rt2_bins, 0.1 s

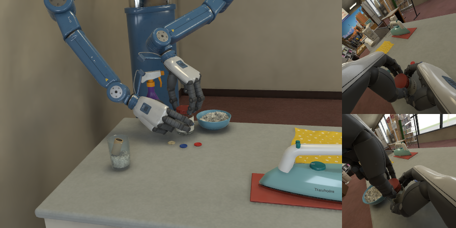R 589 -273 927, 9 81 -57, 99 -12 0, 63, tips 21 24 177, 34 108 178, 9 108 178, -14 61 79, -31 60 72. L 592 -267 986, 0 0 -100, -93 -38 0, 51, tips 22 -28 177, 34 -100 178, 8 -102 178, -14 -57 86, -30 -57 78. Camera 1716 -979 1468, -81 47 -36, 52 85 -5

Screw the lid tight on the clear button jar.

0 128 128 128 128 128 128 165 129 128 128 128 128 128 128 128 128 128 128 128 128 128 128 129 128 128 128 128 119 187 128 128 128 128 128 128 128 128 128 128 128 128 128 128 128
